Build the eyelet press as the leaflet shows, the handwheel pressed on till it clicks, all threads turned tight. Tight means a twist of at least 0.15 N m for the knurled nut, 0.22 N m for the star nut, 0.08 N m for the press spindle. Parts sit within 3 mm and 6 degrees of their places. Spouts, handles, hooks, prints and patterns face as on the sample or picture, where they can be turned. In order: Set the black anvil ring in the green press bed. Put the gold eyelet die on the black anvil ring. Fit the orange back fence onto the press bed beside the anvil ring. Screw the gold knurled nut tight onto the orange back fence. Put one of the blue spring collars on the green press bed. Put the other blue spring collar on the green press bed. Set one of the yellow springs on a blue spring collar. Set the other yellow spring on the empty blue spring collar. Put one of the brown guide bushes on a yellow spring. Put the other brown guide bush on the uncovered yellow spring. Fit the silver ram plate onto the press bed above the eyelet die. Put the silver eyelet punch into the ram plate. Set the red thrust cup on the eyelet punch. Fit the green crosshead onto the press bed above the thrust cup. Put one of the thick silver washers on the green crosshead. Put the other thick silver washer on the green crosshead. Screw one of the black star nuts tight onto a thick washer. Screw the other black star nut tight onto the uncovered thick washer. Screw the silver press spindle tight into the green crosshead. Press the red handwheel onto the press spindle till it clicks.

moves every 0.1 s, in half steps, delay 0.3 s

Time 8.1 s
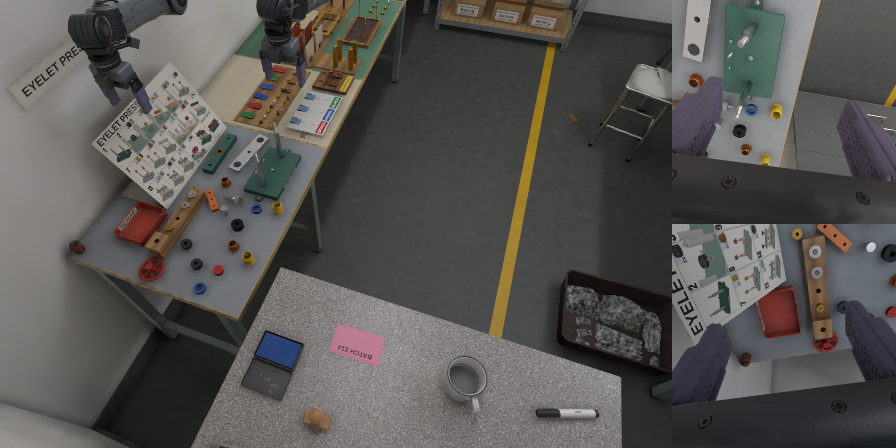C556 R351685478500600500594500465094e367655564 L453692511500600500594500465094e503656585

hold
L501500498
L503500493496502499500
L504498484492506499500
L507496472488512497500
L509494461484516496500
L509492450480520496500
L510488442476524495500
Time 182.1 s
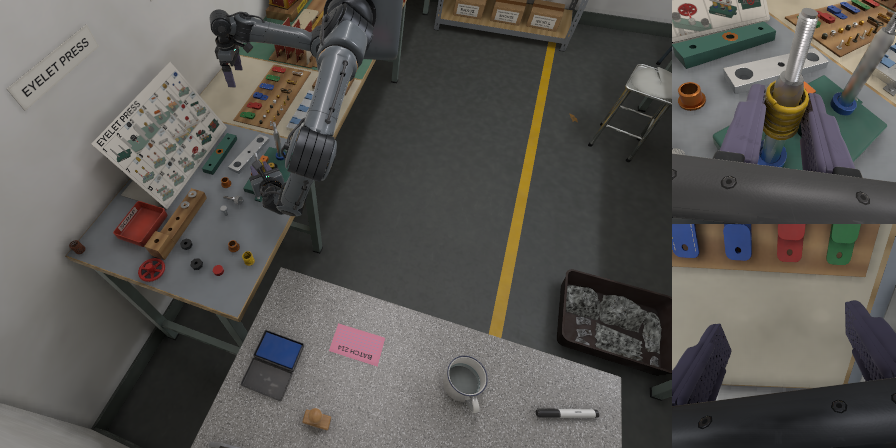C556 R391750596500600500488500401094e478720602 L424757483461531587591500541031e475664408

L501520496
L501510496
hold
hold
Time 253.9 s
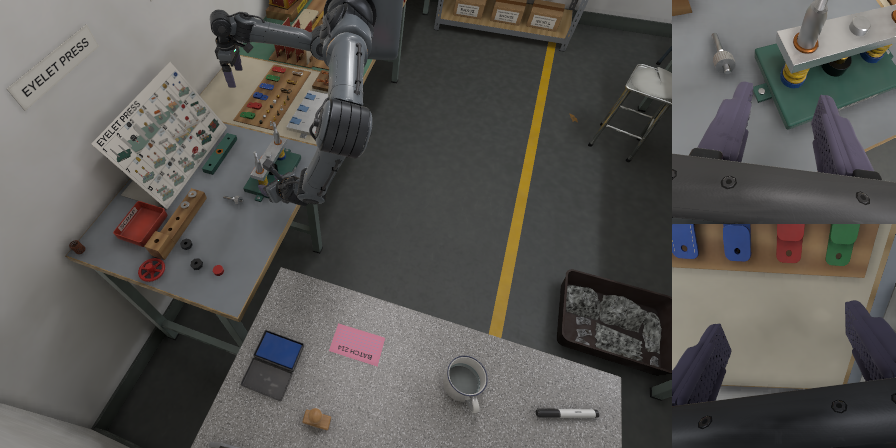C556 R391750596500600500488500401094e478720602 L433752458451565559577500564050e496638402

L444526424470502477500
L443526426473500476500
L443526426473500476500
L444526424471500476500
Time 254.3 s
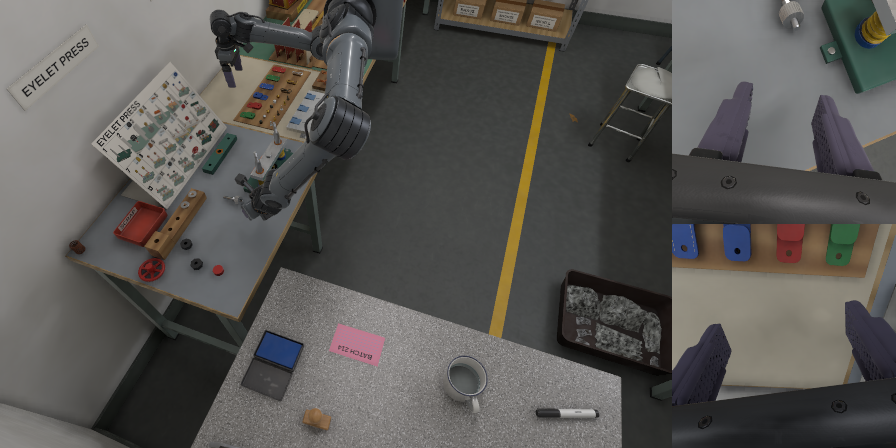C556 R391750596500600500488500401094e478720602 L421758440465583542577501564050e492640402

L445526422471500476500
L445526420471500476500
L452524421470500477500e418544528
L460522426474500479500
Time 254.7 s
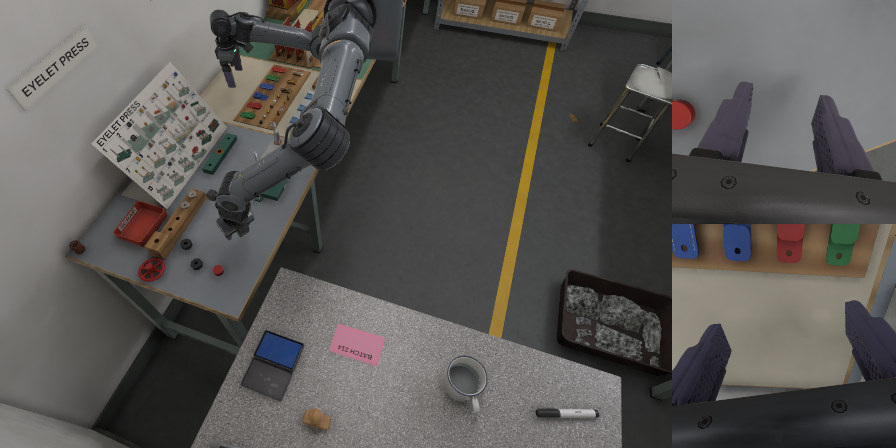C556 R391750596500600500488500401094e478720602 L408764423480595524577500564050e480649404

L467516435477502482500
L482514452484502487500
L490510470488500491500
L496506483
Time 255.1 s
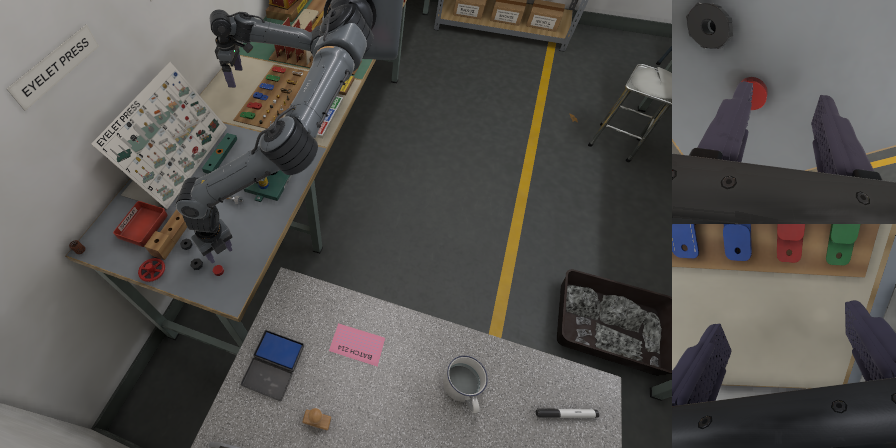C556 R391750596500600500488500401094e478720602 L399768407496600505577500564050e463658411

L498502495
hold
hold
hold
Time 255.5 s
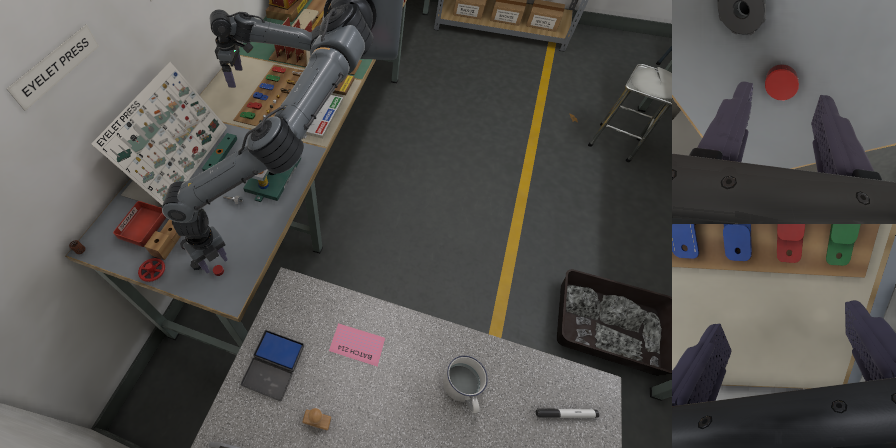C556 R391750596500600500488500401094e478720602 L397769402500600500577500564050e459660413

L500514500
L498528499
L497538501
L499542502
L500534500
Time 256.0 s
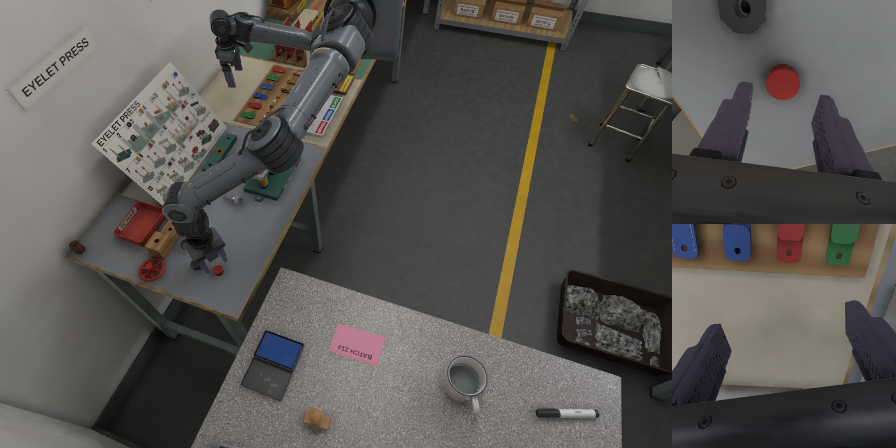C556 R391750596500600500488500401094e478720602 L397771402500600500577500564050e458661414

L503524499
L500512500
hold
hold
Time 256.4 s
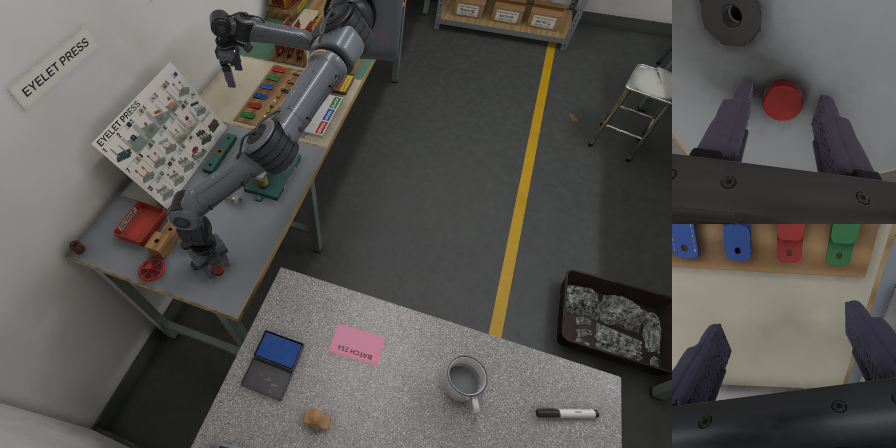C556 R391750596500600500488500401094e478720602 L397779402500600500577500564050e455666417

L500500500500500500473
hold
hold
hold
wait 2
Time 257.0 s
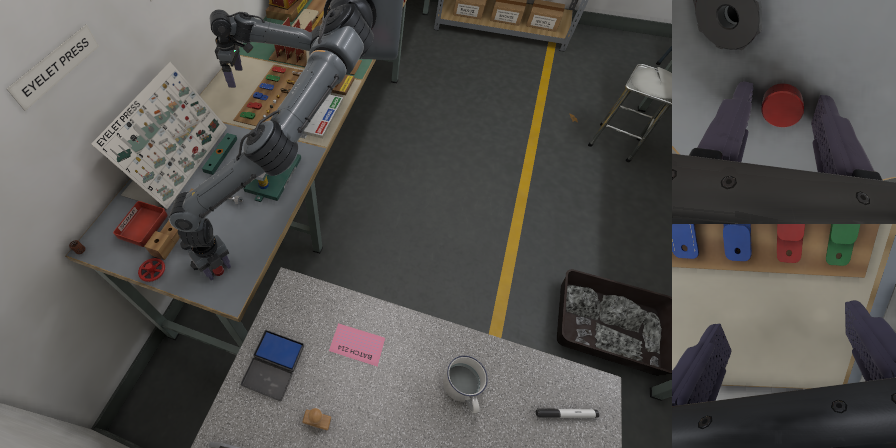C556 R391750596500600500488500401094e478720602 L397780403500600500577500564046e455666417

hold
hold
L500480500500500500490
L500460504500502500500
L505450519500506500500
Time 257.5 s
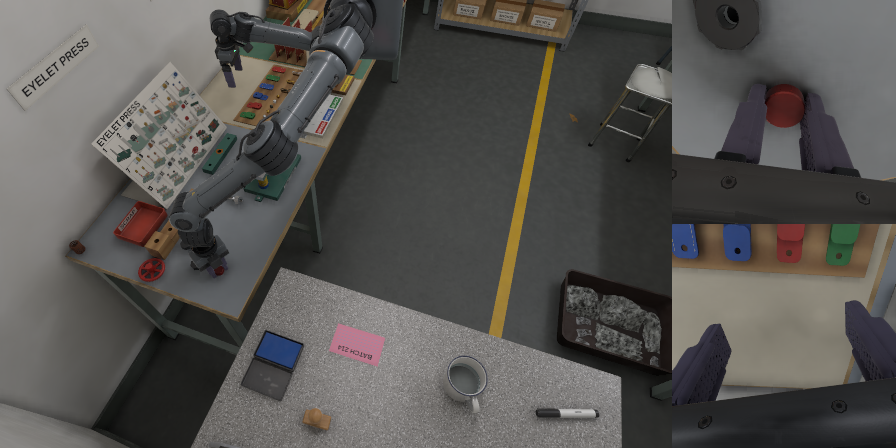C556 R391750596500600500488500401094e478720602 L397780403500600500577500564030e455666417

L513452544500512500500
L517460571500520500500
L520468592501526498500
L518472602501528498500
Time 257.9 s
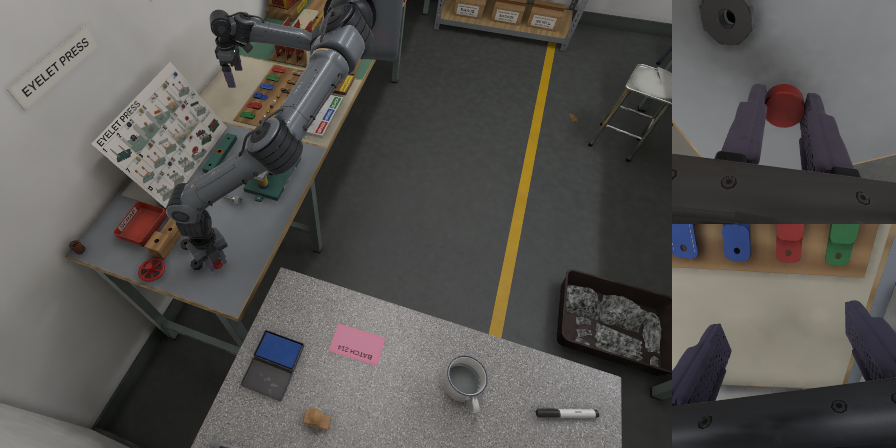C556 R391750596500600500488500401094e478720602 L399771407499600500580501560030e460660412

L515472603500528500500
L512470599500526500500
L510470599501526498500
L512472601501528498500
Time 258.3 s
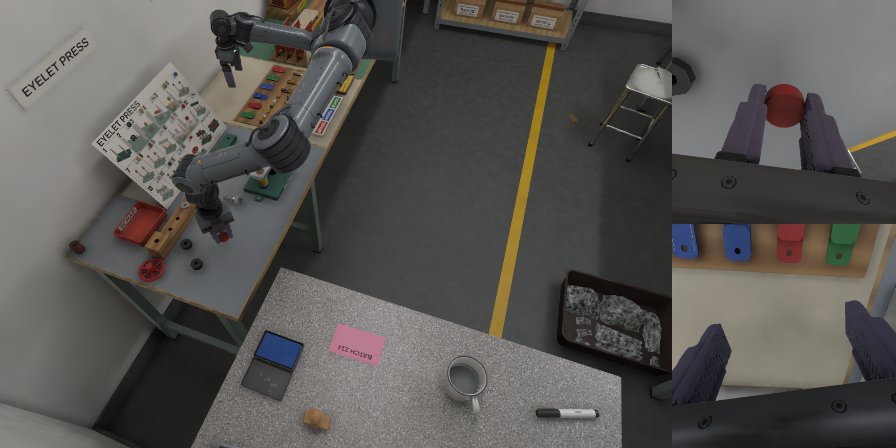C556 R391750596500600500488500401094e478720602 L403764429500600499591501542030e463656410

L511472603500528500500e470502516
L511470603500528500500e465498518
L512470601501528498500
L514472600501526498500
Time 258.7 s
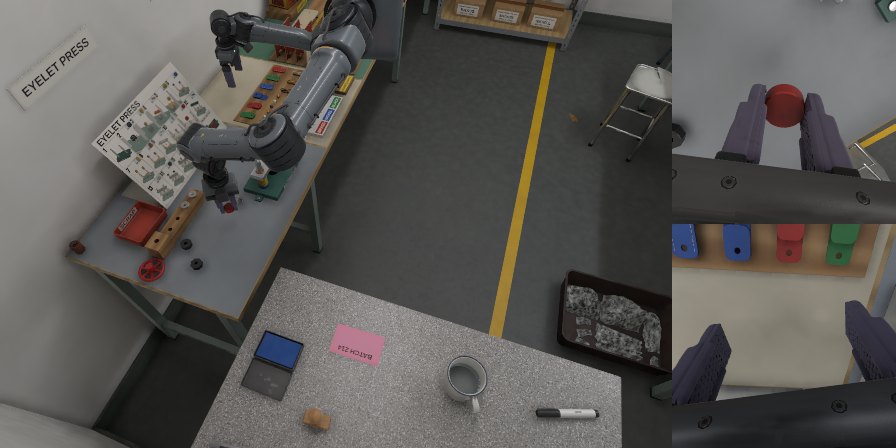C556 R391750596500600500488500401094e478720602 L405757451500600499597501522030e459657413

L519472600500526500500e453502533
L522472601502526501500e443484540
L526472598501524498500e440476543
L536476594501514498500e440470547
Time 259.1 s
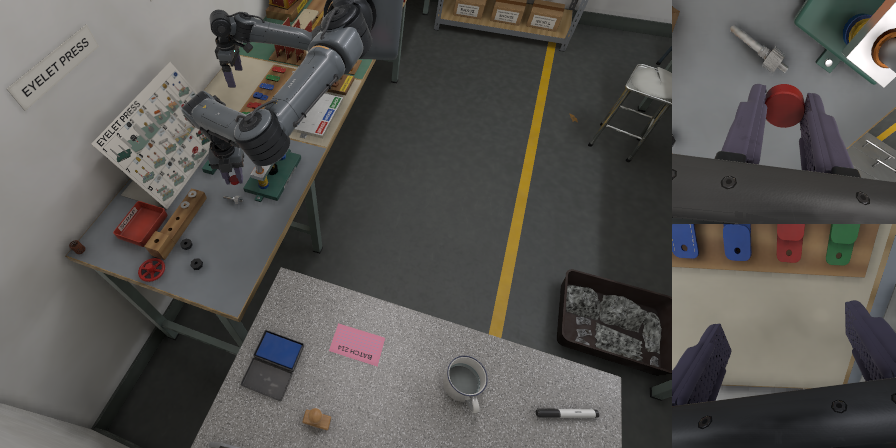C556 R391750596500600500488500401094e478720602 L408751474500600499600500501030e449657419

L550480586e443464553
L563484564e460466536
L568492535500500500500e478478523
L562512512e491492512
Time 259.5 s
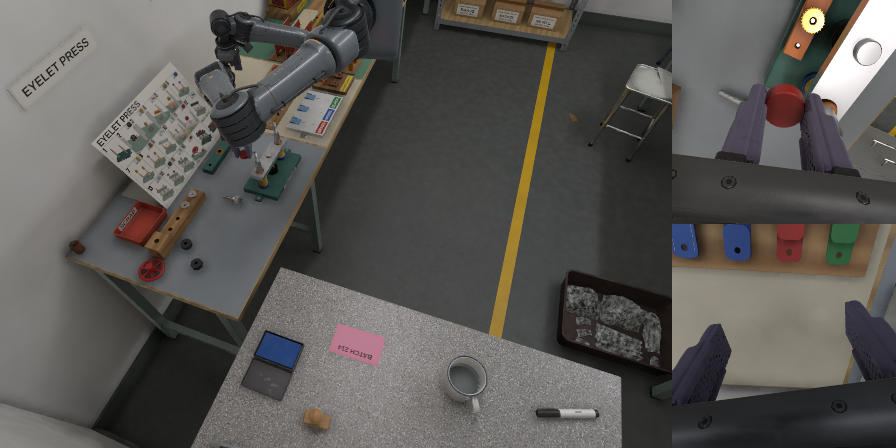C556 R391750596500600500488500401094e478720602 L416745495500600500600500490030e436651429

L548530498e501506498
L527534496e504516495
L512530496e502516501
L503518499
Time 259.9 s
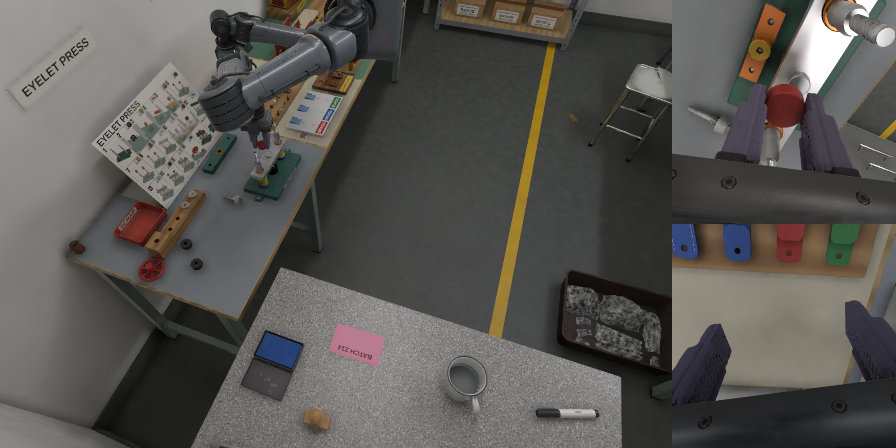C556 R391750596500600500488500401094e478720602 L430748499500600500600500490030e433649432

hold
hold
hold
L500502500
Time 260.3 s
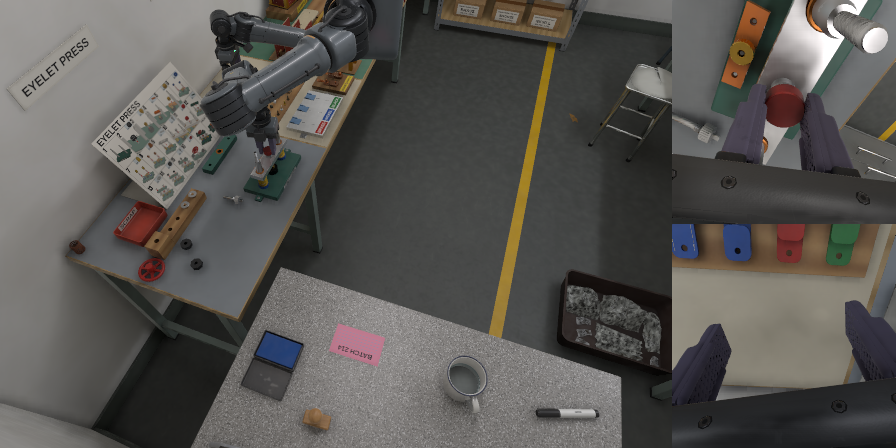C556 R391750596500600500488500401094e478720602 L431752499500600500600500490030e433651433

L500506500
L499510502
L497512501
L498510499
L500508500
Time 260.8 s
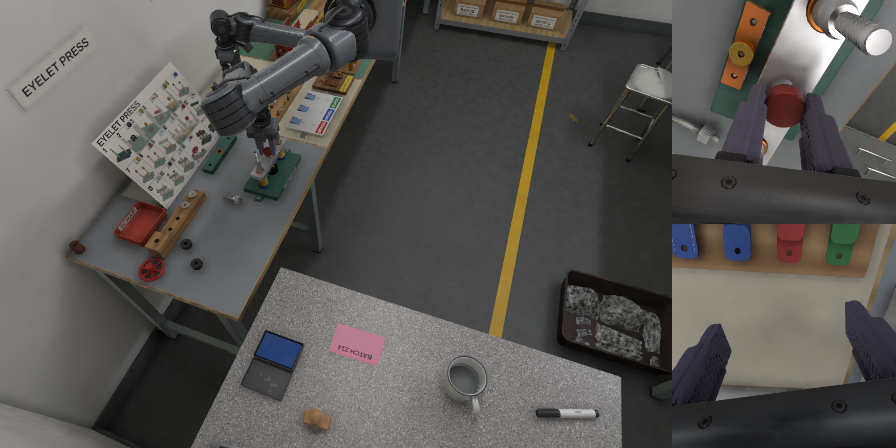C556 R391750596500600500488500401094e478720602 L431753499500600500600500490030e433652433

L500510500
L500510500
L500510500
L500506500
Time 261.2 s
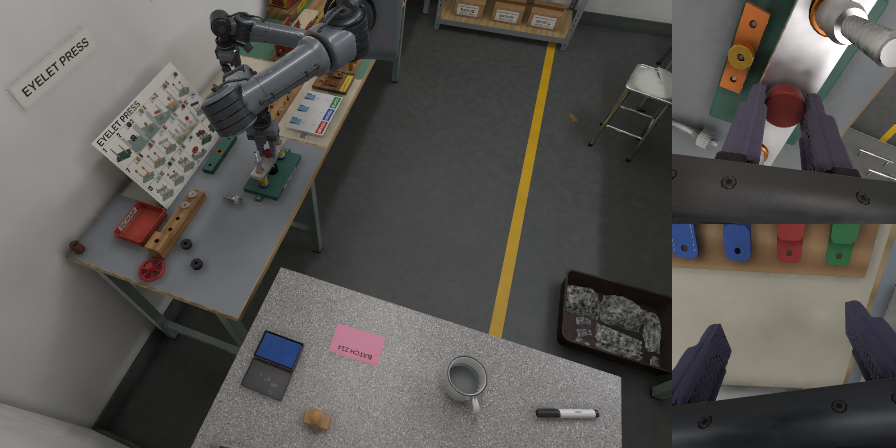C556 R391750596500600500488500401094e478720602 L431755499500600500600500490030e433653433

L500500500
hold
hold
hold
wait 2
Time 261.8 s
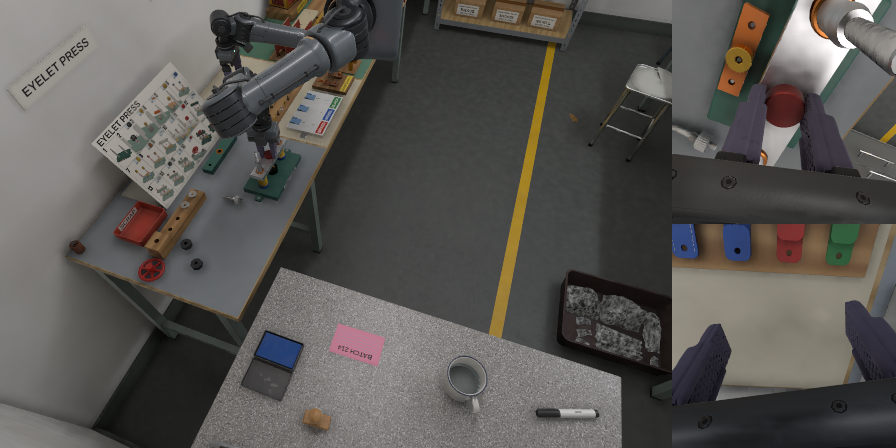C556 R391750596500600500488500401094e478720602 L431756499500600500600500490030e433654433

L500500500500500500512
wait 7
L500482500
L498464499
L492450503
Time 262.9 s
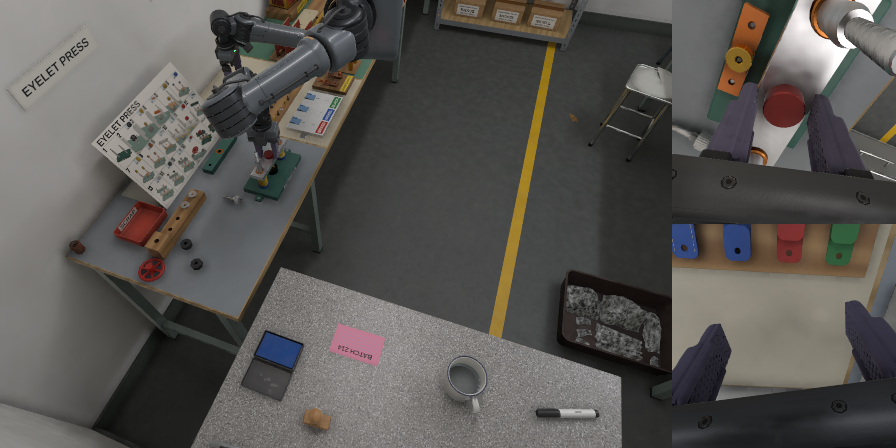C556 R391750596500600500488500401094e478720602 L431756499500600500600500490042e433654433

L484446509500502500500
L467460517500504500500
L453482522500506500516
L438510531500510500500
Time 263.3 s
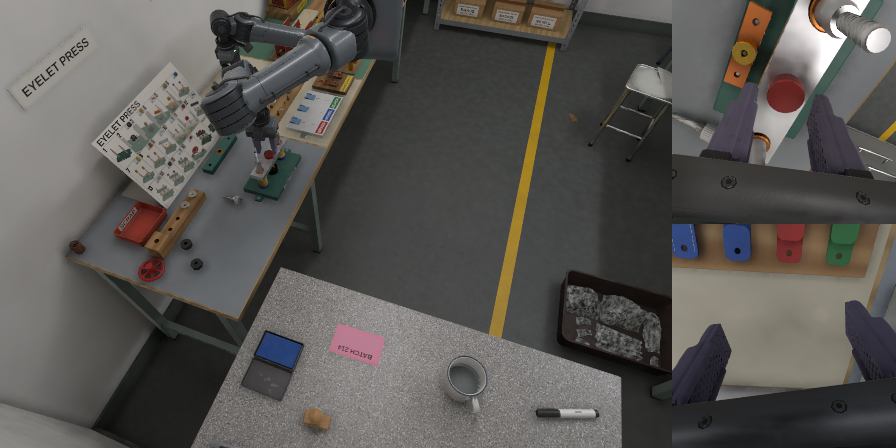C556 R391750596500600500488500401094e478720602 L430748499500600500599500490042e433648433

L430534535500510500500
L424544539500510500500e465512557
L420544539500510500500e466512560
L418542539500512500500
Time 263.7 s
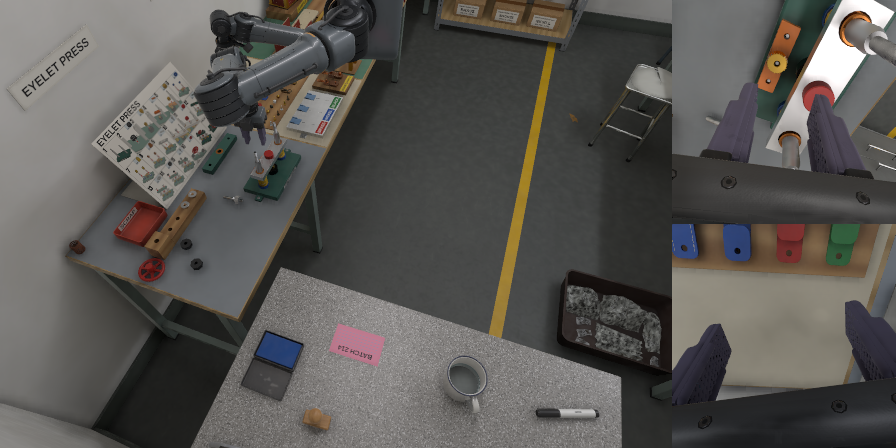C556 R391750596500600500488500401094e478720602 L418746505500600500599500484042e427649440

L423542538500512500500
L422542540500510500500
L423542536499510502500
L431536533501510503500
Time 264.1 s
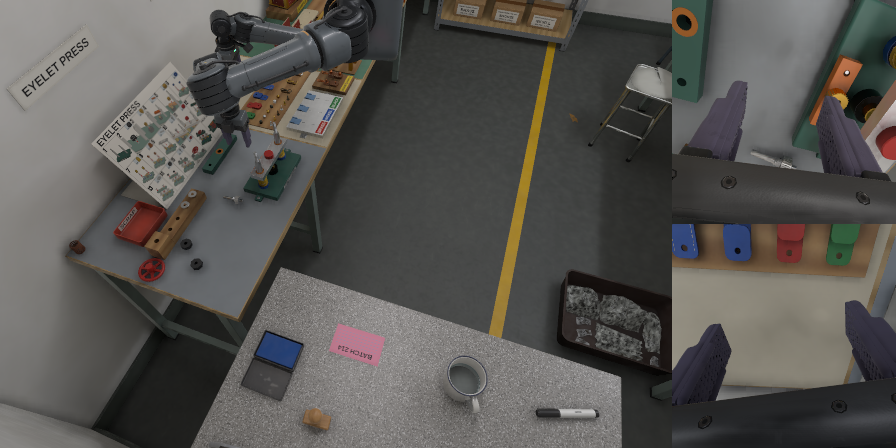C556 R391750596500600500488500401094e478720602 L400756514501600500597499476058e420652454

L444530527502508501500
L458522518500506500500
L474514511
L487506506
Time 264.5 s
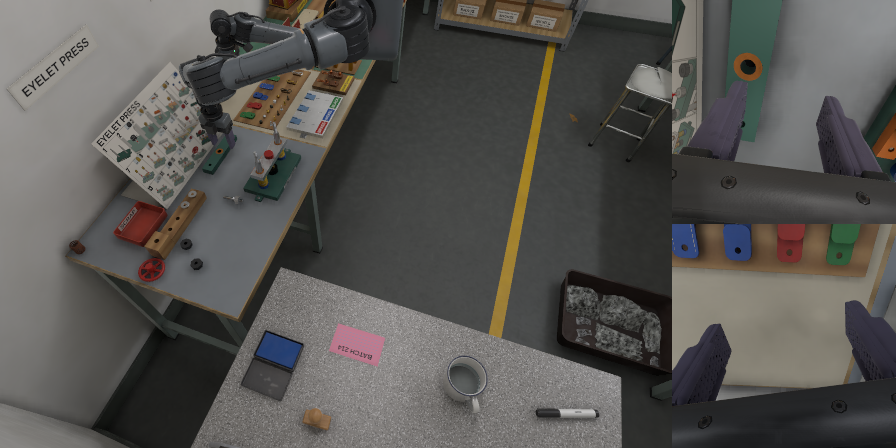C556 R391750596500600500488500401094e478720602 L385765521501600500595500468058e416657469

hold
L498500499
hold
L500502500
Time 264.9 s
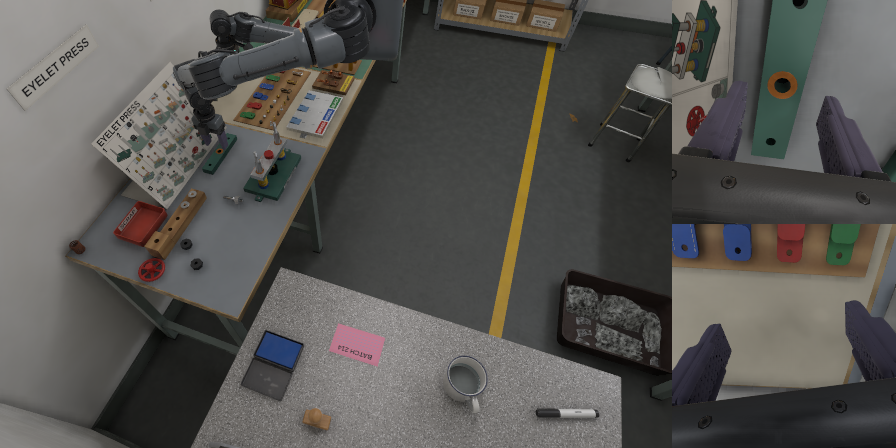C556 R391750596500600500488500401094e478720602 L380767524501600500594499467058e416659473

L502514501
L501530503500502500500
L501542503
L500548500
